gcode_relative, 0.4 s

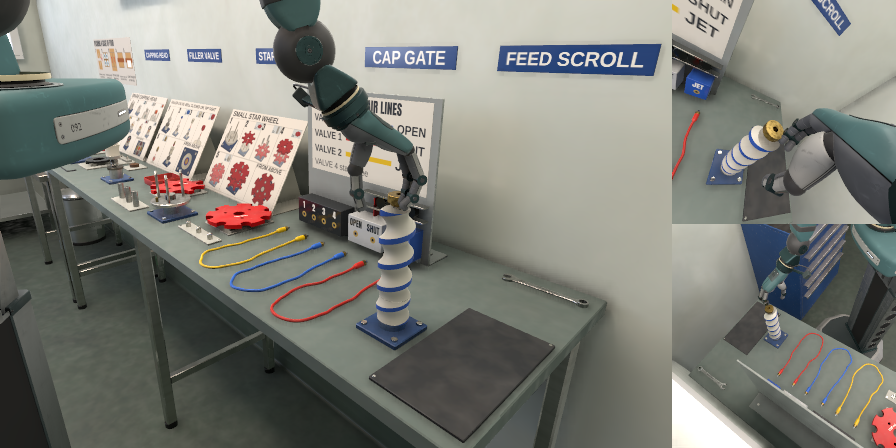R 516 80 1068, 1 1 -100, 99 13 1, 50, tips 15 15 124, 22 82 126, 6 78 125. Camera 390 -533 1268, 9 93 -36, 100 -9 1

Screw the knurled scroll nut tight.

G91 G1 X-13.9 Y33.6 Z-0.2 A-0.2 B0.0 C4.7 S45.7
M100 (index) -0.2 -1.5 -0.4
